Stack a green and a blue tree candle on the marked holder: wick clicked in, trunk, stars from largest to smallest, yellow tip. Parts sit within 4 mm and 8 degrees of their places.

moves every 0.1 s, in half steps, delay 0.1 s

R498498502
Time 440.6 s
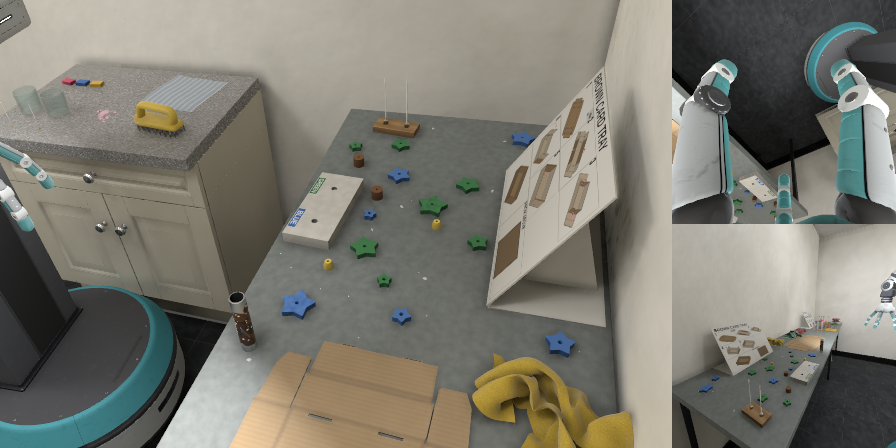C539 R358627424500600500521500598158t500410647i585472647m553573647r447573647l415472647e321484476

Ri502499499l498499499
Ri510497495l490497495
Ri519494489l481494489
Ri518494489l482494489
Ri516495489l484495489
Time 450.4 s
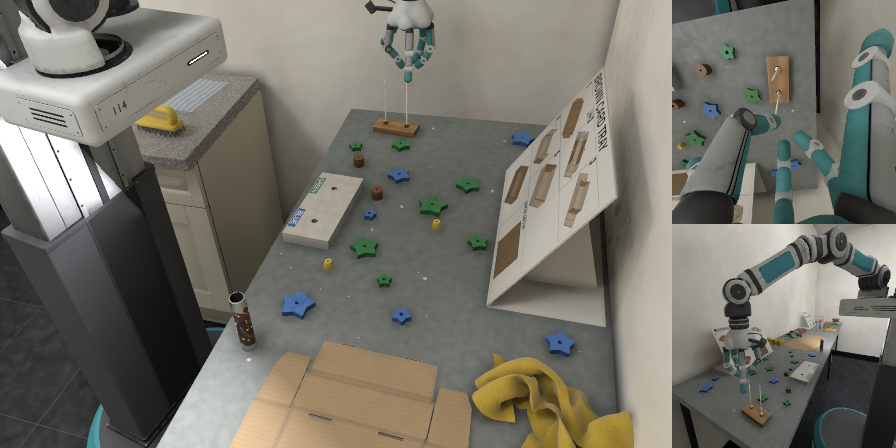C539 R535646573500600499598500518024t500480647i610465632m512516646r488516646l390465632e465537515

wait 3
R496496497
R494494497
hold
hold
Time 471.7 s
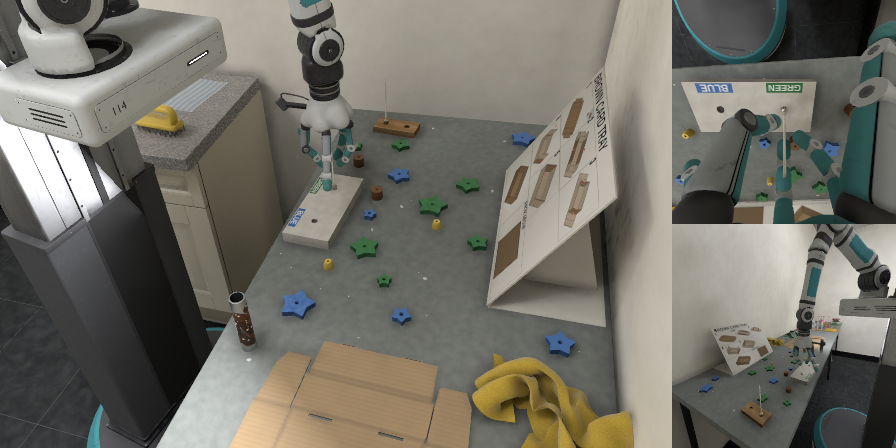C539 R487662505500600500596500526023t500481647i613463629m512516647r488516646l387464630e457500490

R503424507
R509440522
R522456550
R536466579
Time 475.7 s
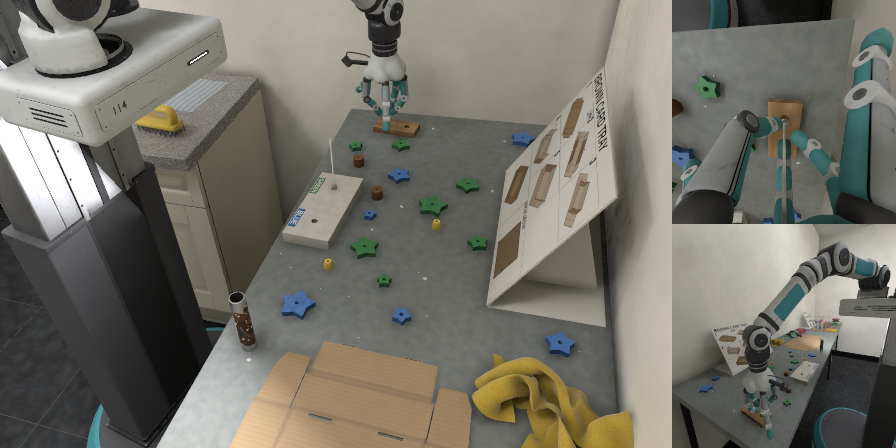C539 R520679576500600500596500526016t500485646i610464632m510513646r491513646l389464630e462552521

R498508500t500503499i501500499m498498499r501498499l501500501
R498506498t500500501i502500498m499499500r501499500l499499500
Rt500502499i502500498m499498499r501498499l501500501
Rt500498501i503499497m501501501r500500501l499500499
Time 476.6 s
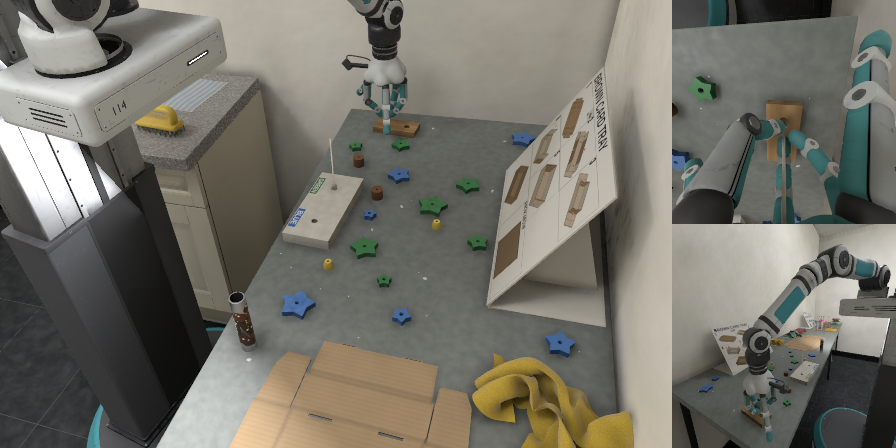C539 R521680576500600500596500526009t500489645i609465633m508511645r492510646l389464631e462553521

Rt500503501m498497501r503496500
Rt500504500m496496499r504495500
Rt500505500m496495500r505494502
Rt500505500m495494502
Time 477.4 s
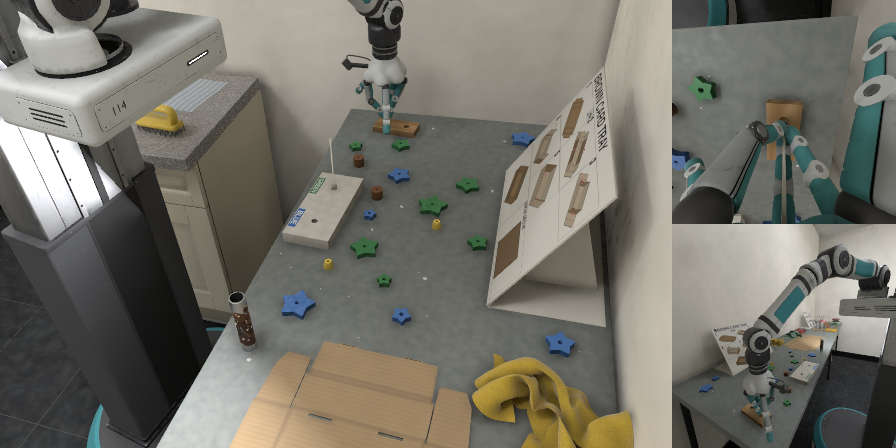C539 R521680576500600500596500526000t500492647i612464630m505505650r495505650l390464632e462553521

Ri494502505m498498496r503496496l505502504
R496498497i494502505r503496497
R496496497i494502505l506502504
R498484498i494502504m498496497l506502504
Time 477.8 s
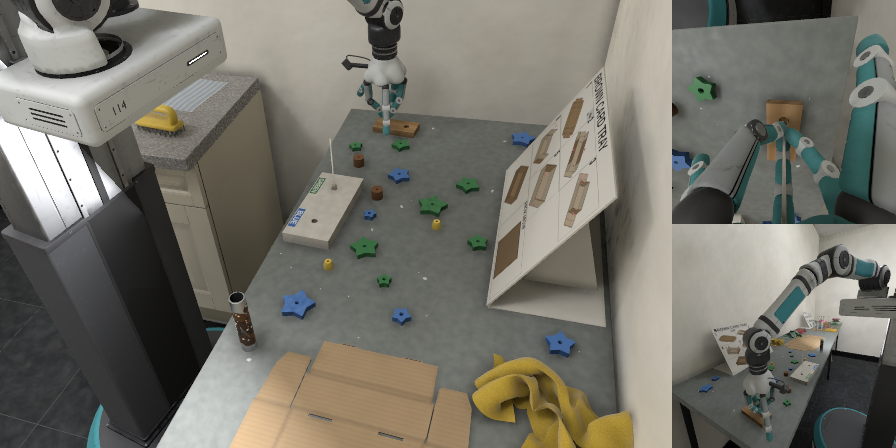C539 R520680576500600500596500526000t500493646i605466636m505506647r495506648l395466636e462553521

R499468496
R500448488i496501502l505502503
R498436473i495501503l505501503
R501438443
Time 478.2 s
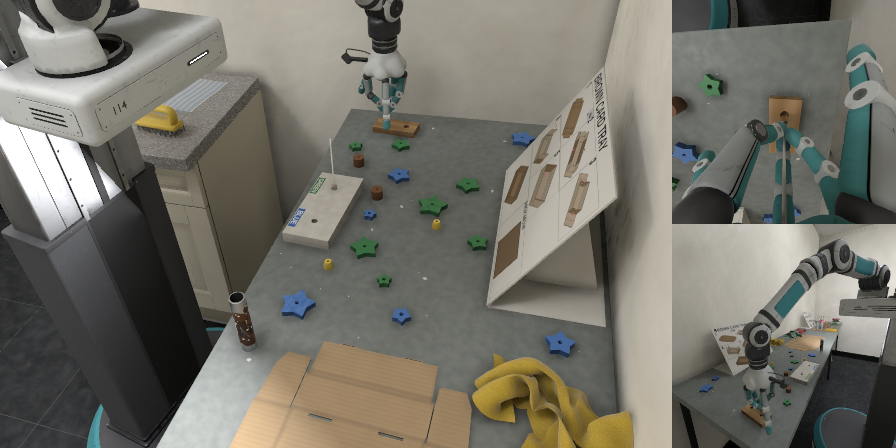C539 R521672574500600500596500526000t500493646i598468640m506506646r494506648l402468641e462543519

R503450415i496501502m498497498l504501502
R504468397
R505480391
R503490389
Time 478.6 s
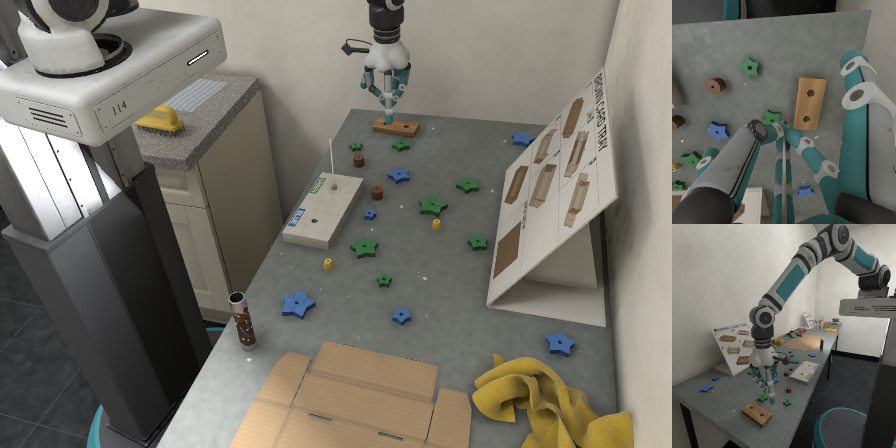C539 R521664559500600500596500526000t500493646i594469643m506506646r495506648l407469643e464530512

R501494389
R493496388t500507496r502496497
R485498390
R472498392
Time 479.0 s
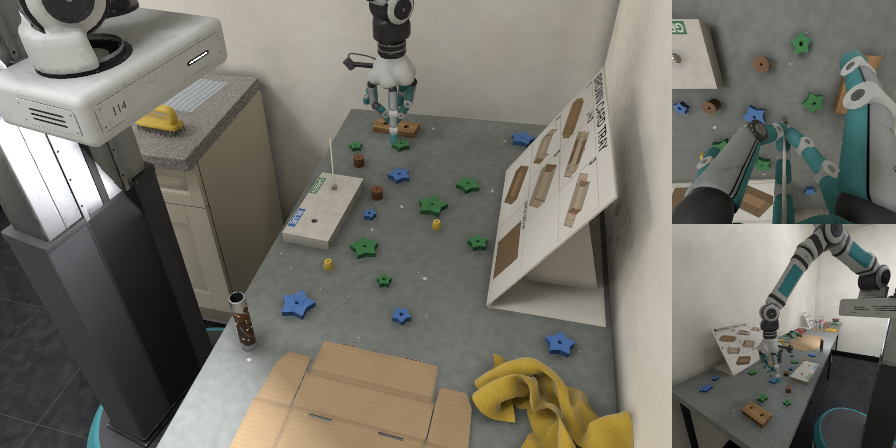C539 R522663532500600500596500526000t500493646i594469643m506506646r494506648l407470643e467518498

R462498395
R451496401
R442496406
R431496412
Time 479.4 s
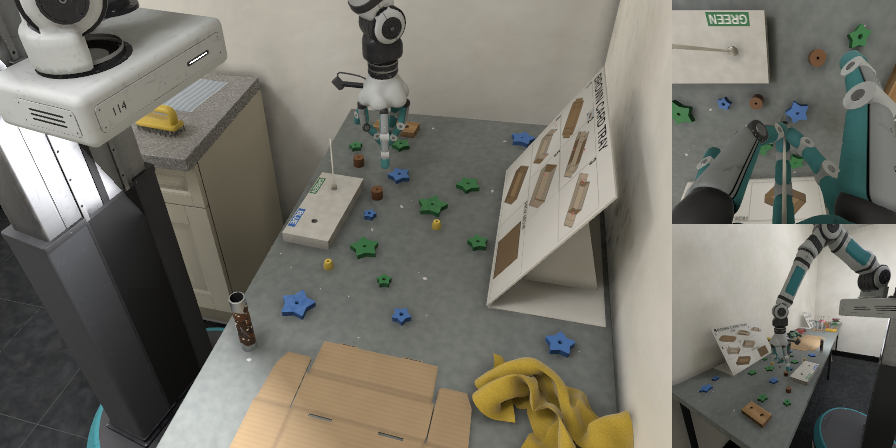C539 R515663513500600500596500526000t500494646i594469643m506506646r494506648l407470643e467512491

R422498419
R416500426
R412502429
R412504429
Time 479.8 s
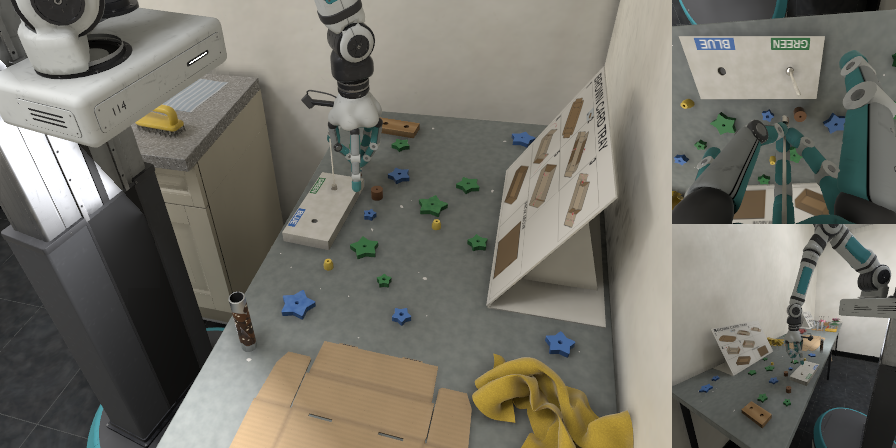C539 R499662496500600500596500526000t500494646i594469643m506506646r494506648l407470643e464504483

R416510432
R426520442
R442530454m498496498r504496498
R466534472
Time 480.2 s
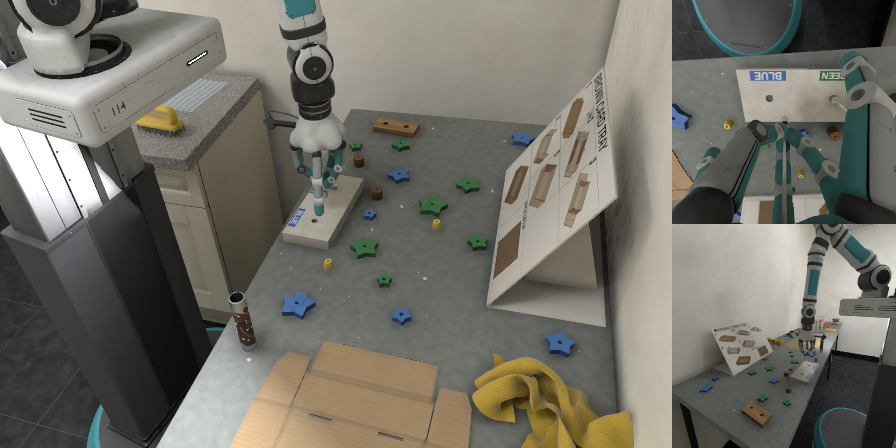C539 R480666480500600500596500526000t500494646i594469643m506506646r494506648l407470643e466503476

R486532488
R494524497
R496512499
R498504500
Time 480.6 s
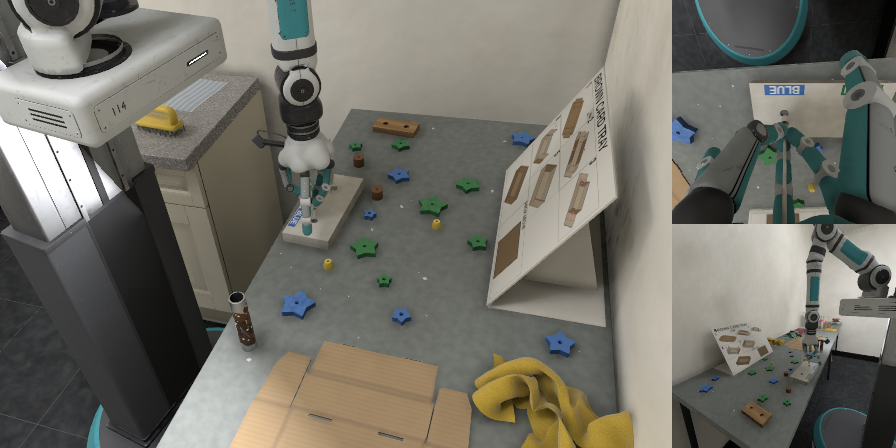C539 R477672478500600500596500526000t500494646i594469643m506506647r495506649l407470643e469508476

hold
hold
hold
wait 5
R496502499
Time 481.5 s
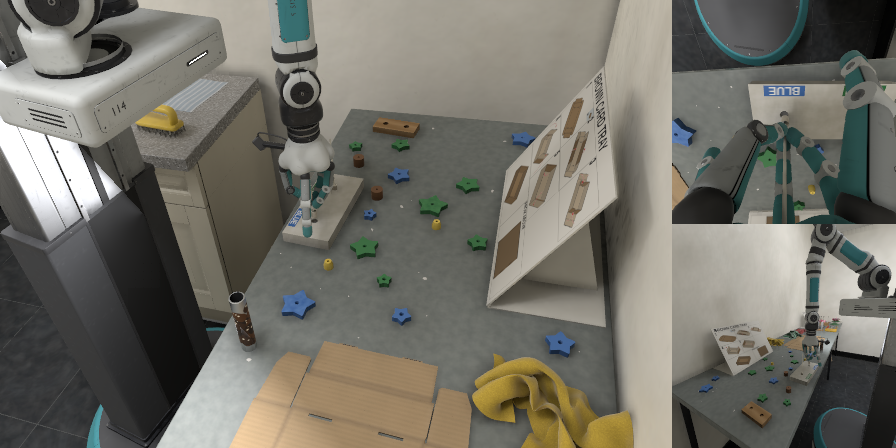C539 R477673478500600500596500526000t500494646i594469643m506506647r495506649l407470643e470508476

R496504497
R496506497
R496506499
R496508499
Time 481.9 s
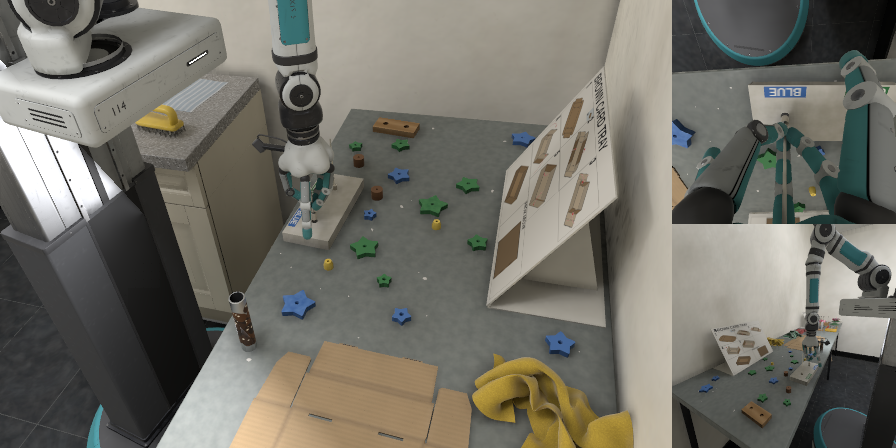C539 R477674478500600500596500526000t500494646i594469643m506506647r495506649l407470643e470510476

R498508500
R498506500
R498506500
hold
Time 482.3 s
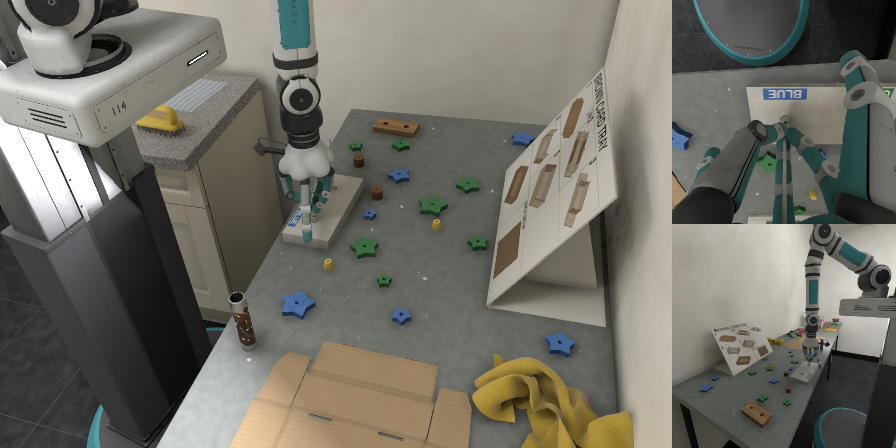C539 R477676478500600500596500526000t500494646i594469643m506506647r495506649l407470643e471511476

hold
hold
R498504500
R498510500
R498512500
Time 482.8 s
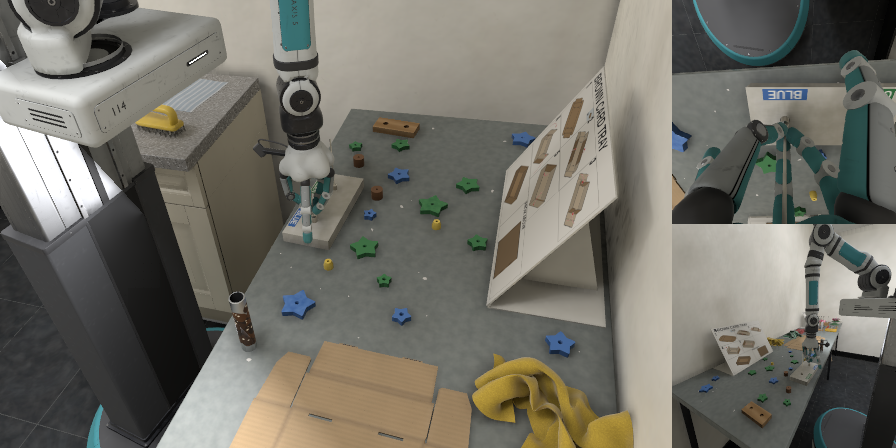C539 R477677478500600500596500526000t500494646i594469643m506506647r495506649l407470643e472513477

R496514499
R496518497
R496520497t500504498m496497498r505494496
R496522499
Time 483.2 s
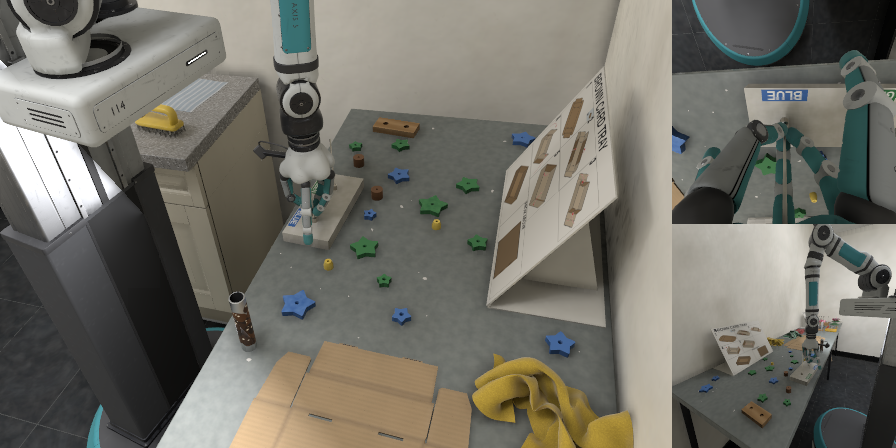C539 R477678478500600500596500526000t500494646i594469643m506506647r495506649l407470643e473513477

hold
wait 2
R496512497
R496504497
R496496497
